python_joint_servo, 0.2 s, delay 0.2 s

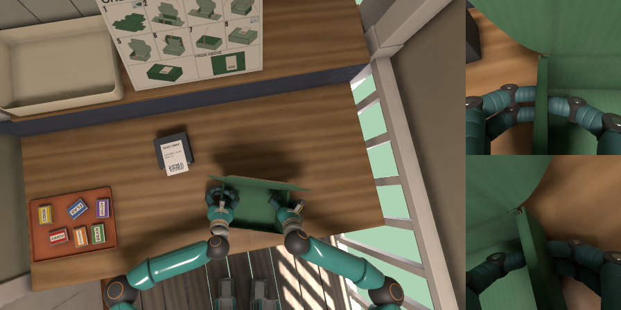R joints 75 43 -54 101 -143 85 0, 597 -107 23, 52 -1 -85, -34 -92 -20, 20, tips 0 -25 131, 12 10 130, -12 16 132. L joints 74 49 -64 105 -162 72 -19, 628 120 34, 77 -3 -64, -11 -99 -9, 4, tips 0 11 129, 12 -11 130, -12 -10 130. Torso joints 419. Base. Camera 601 95 1089, 14 -1 -99, 2 -100 1
right.servo_j([1.302, 0.742, -0.950, 1.764, -2.504, 1.475, 0.006])
right.gripper.move(0.020)
right.move_thumb(0.000, -0.025, 0.131)
right.move_index(0.012, 0.010, 0.130)
right.move_middle(-0.012, 0.016, 0.132)
left.servo_j([1.294, 0.849, -1.112, 1.841, -2.830, 1.249, -0.325])
left.gripper.move(0.004)
left.move_thumb(0.000, 0.011, 0.129)
left.move_index(0.012, -0.011, 0.130)
left.move_middle(-0.012, -0.010, 0.130)
torso.move(0.419)
base.move(0.000, 0.000, 0.000)

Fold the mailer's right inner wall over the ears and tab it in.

right.servo_j([1.275, 0.715, -0.866, 1.722, -2.467, 1.510, 0.171])
right.gripper.move(0.000)
right.move_thumb(0.000, -0.005, 0.121)
right.move_index(0.012, 0.002, 0.126)
right.move_middle(-0.012, -0.001, 0.122)
left.servo_j([1.295, 0.848, -1.114, 1.841, -2.831, 1.252, -0.328])
left.gripper.move(0.000)
left.move_thumb(0.000, 0.000, 0.123)
left.move_index(0.012, 0.001, 0.123)
left.move_middle(-0.012, 0.001, 0.124)
